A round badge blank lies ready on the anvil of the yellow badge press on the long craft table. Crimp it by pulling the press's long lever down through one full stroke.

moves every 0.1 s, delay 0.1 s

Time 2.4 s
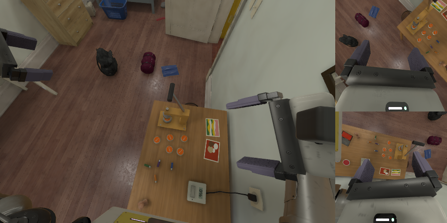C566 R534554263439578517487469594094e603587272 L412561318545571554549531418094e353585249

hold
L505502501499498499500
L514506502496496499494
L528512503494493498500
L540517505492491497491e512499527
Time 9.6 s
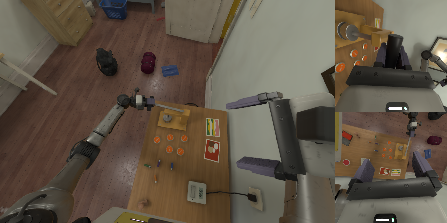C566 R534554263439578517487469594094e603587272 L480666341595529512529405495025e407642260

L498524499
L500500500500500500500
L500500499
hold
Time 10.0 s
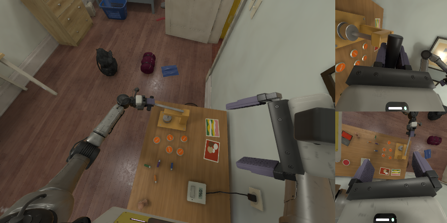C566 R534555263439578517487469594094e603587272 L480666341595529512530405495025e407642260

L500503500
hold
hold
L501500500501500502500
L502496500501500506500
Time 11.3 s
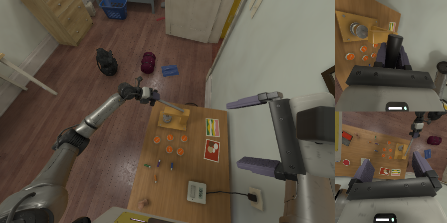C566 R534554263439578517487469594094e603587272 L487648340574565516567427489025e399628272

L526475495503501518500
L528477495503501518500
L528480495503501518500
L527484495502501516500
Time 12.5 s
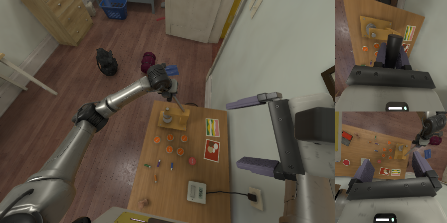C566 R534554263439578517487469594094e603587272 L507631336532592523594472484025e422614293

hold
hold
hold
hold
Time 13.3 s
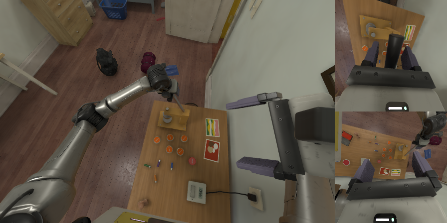C566 R534554263439578517487469594094e603587272 L507630336532592523594471483061e422614293

L488467492500500500519
L486460490
L485458490500500500514
L487464491
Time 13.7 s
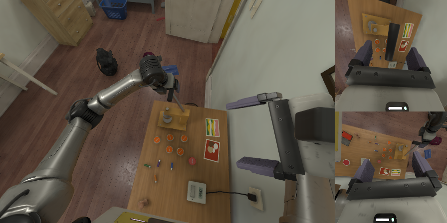C566 R534554263439578517487469594094e603587272 L502616332532592523594471483089e419609295

L491472493
L495484496
hold
L499499500
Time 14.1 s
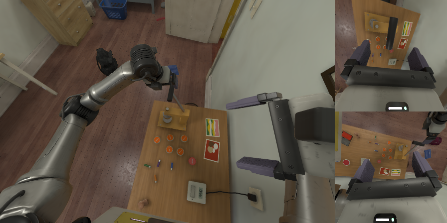C566 R534554263439578517487469594094e603587272 L499606330532592523594471483094e416604297

L500500500
hold
hold
hold
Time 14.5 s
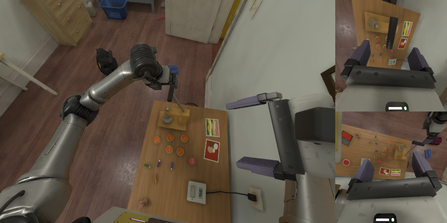C566 R534554263439578517487469594094e603587272 L499606330532592523594471483094e416604298

hold
hold
hold
hold
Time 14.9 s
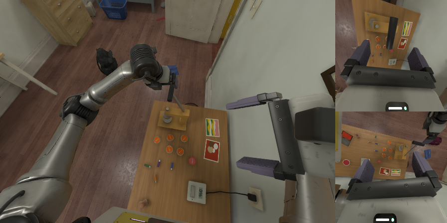C566 R534554263439578517487469594094e603587272 L499606330532592523594471483094e416604298

done
